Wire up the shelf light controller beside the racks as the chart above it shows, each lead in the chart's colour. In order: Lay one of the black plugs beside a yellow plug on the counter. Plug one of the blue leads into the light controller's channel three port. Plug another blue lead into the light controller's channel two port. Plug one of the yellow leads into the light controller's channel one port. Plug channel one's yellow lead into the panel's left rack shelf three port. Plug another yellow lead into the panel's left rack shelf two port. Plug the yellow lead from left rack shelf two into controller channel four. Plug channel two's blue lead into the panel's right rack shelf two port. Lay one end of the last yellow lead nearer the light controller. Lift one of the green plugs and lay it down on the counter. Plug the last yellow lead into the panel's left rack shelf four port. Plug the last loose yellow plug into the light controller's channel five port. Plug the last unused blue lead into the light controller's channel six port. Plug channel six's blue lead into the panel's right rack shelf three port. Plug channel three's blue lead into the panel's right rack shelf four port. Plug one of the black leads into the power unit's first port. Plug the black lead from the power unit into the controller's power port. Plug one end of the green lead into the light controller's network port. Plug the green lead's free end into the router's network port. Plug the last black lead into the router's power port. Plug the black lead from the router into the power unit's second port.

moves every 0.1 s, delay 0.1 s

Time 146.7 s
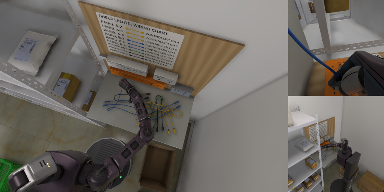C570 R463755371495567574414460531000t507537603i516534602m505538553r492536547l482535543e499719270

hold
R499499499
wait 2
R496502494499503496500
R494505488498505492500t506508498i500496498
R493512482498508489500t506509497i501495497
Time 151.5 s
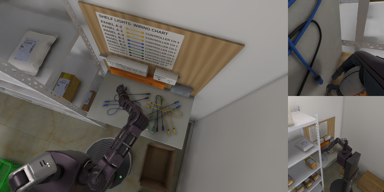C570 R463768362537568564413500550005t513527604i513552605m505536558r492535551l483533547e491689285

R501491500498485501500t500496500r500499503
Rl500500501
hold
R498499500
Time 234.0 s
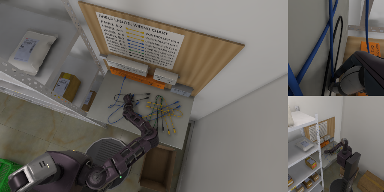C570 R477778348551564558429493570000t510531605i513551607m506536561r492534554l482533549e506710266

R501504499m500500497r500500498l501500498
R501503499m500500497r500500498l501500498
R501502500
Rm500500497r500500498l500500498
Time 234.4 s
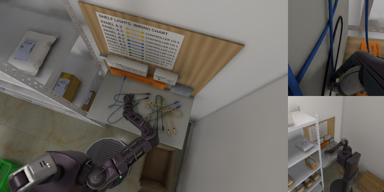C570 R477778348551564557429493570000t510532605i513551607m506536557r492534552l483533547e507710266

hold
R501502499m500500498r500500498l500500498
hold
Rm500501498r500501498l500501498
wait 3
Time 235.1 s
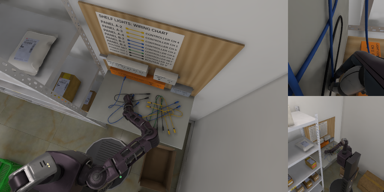C570 R477778348551564557429493570000t511531605i513550607m506537553r492534548l482534543e507709266

R495502494r499501499l500501500
R489502488
R484501483
R484500484
R489498489
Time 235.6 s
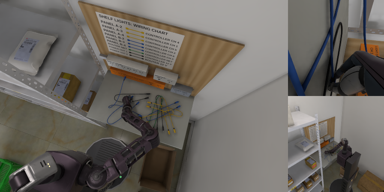C570 R474777344551564557429493571000t511531605i513550607m506537553r491535547l482535543e507710265

R493494496
R485488498500497499500t502510497i502487496r500501500e498489507
R473480497499494499500t502508498i502489497m500500502r500500501l500500501
R467467496499492499500m500500503r500500502
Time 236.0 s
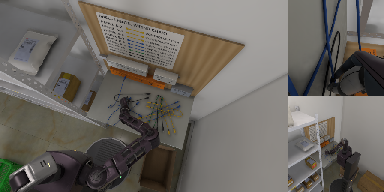C570 R470775341551565557429494570001t511530605i513549607m506537553r491535547l482535543e507709266

R468455497499493499500l500499502
R470447500499492500500t501510497m500500502r500500502e497461510
R473446505498492500500t501511497i501489497
R476449516498490499500t501512496i501488496
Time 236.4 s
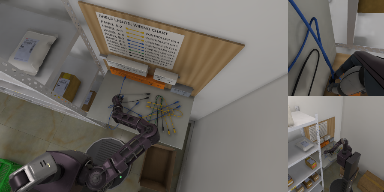C570 R457759341545565561422496562001t511529605i514548607m506537556r491535549l482534545e506697270

R479460528498488499500t502511497i502489497m500500499r500500499
R488483541498488499500t502509497i502490497m499500500
R496507549498489499500r500499500
R503525552498489499500t502511497m500500501
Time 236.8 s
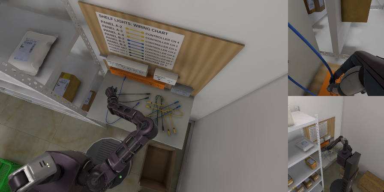C570 R449744351536566566413498549001t510529605i514548607m505537556r492535550l482534545e501683276

R507532549499490499500t503514496i501491497m501500500r500501500
R508527539499491499500t503515496i501490497m501500499r500501499l501500499
R507519527500493500500t503516496m500500498l500501499
R504509514500496500500t503517495i501489496m500500498r500501498l500501498
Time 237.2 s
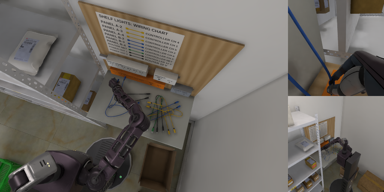C570 R452754371528568568407501537002t510527606i514546606m506537556r492535550l482534545e491688285

Rm500500498
Rt503513496i502490497
Rt503510498i502491498m500500501r500499500l501500501
Rr500499502
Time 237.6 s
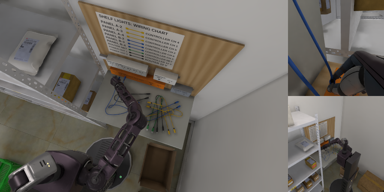C570 R453757374525568569406500534001t510529605i513548607m506537554r492536548l482535543e489690287

Rm500500502l501499502
Rm500500502
hold
R498499499501502499500
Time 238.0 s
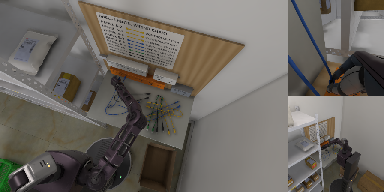C570 R453757374525568569406500534002t511528606i514547607m506537556r492535550l482534545e489691287

R498498500503505499500
R497497501504507498500
R497496501505508498500
R497497500504506499500
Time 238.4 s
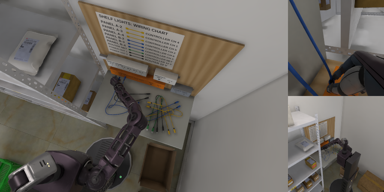C570 R453756375530565570408501539002t511528606i514547607m506537557r492535550l482534545e489692286

hold
R499499499501501500500
hold
hold
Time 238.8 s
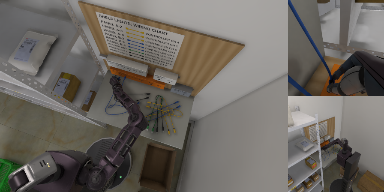C570 R452755375534562570410500544002t511528606i514547607m506537557r492535550l482534545e490695286

hold
R499499501500500499500t502513496r500500501
R499499502t503514496
Ri501491497r499500500
R498500501m500500499r500500499
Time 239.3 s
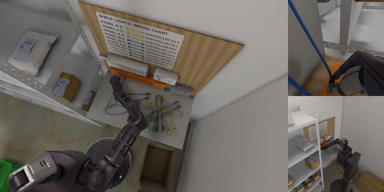C570 R453755375535562570410500544001t511528606i514547607m506537557r492535551l482534546e490694286

R499500501
R499500501
R500499501
R500499502500499500500
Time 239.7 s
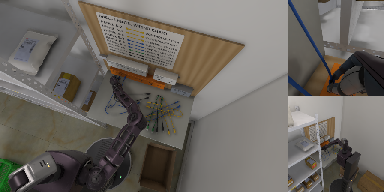C570 R453756376535562570410500544001t511528606i515547606m506537556r492535550l482534545e489695286

R500499503500498500500
R501499503500497500500
R501499503500496500500i500490497l500500499
R502500504500497500500t502515495m500500499r500500499
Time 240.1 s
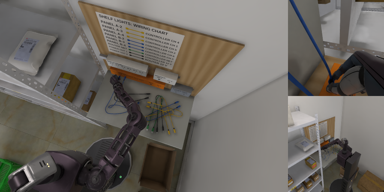C570 R453755377532562571409500541001t512528606i515547606m506537556r492535550l482534545e489694287

R501500504500498500500t501516494i501489496m500500498r500501498
R501500503t501518494i502487496l500501499
Rt501519493i503485495l500501499
Rt501519493i503482493m500501499r499501499l500501499
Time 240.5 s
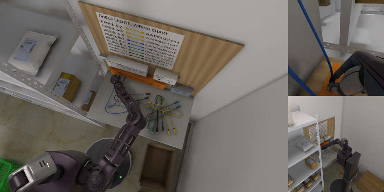C570 R453755378530563572408500539001t513530605i513549607m506537554r492536548l482534544e488694287

hold
Rl500500499
Ri503482494r500500499
hold
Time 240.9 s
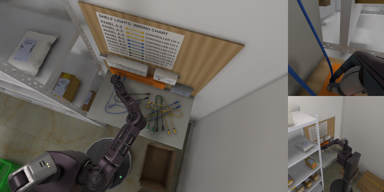C570 R453755378530563572408500539001t512530605i513548607m506538553r491536547l482535543e488694287

Rt503525489i504476490
R501500501t503528488i504474489
R502500502t503527488i504474488
R502500503
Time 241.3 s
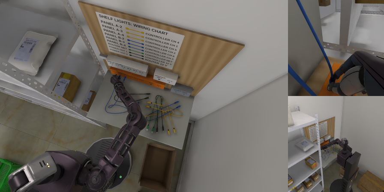C570 R453755378530563572408500539000t512530605i514548607m506538553r491536547l482535543e488694287

R503500505500498499500
R504500507500495499500
R505500509500492500500
R506500510501491500500
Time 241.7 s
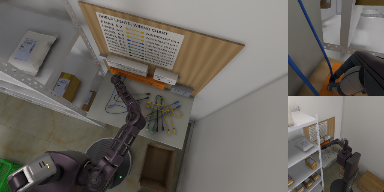C570 R454756378527563573406501534000t512530605i514548607m506538553r491536547l482535543e488694287

R507500511501492499500
R507501512500495499500
R505501511500497500500
Rt501525489i505471486
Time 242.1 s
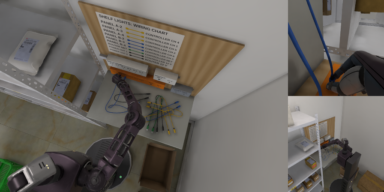C570 R455755380519563575403500524000t514531605i514548607m506538553r491536547l482535543e487694288

R503501509501504500500
R500501506500511499500
R498501503500516499500
R497501500501516499500
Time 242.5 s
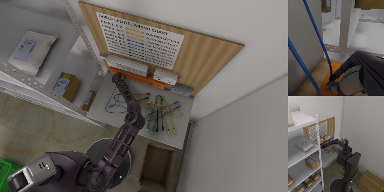C570 R455755380525563574405501532000t515530605i514548607m506538553r491536547l482535543e486694288

R497501499501512500500
R499500499500507500500
Rt504527489i505473487
hold
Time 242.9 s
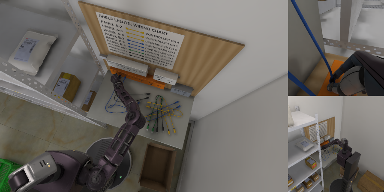C570 R454756379535563570410501544001t512530605i514548607m506538553r491536547l482535543e487694288

hold
Rt503514495i503485495
Rt499500500i501500500
Rt500498500i500502500
Rt500496500i499504500
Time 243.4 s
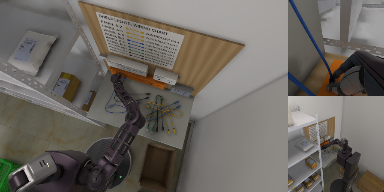C570 R454755379535563570410501545002t512529605i515548607m506538553r491536547l482535543e487694288

Rt500491499i498510499m500499502r500500501l500500501
Ri498510498m500499505r500497503l501498502
R498500499t500496499i498506498r500499504l501498504
Ri499501499m500500505r500498504l500499503
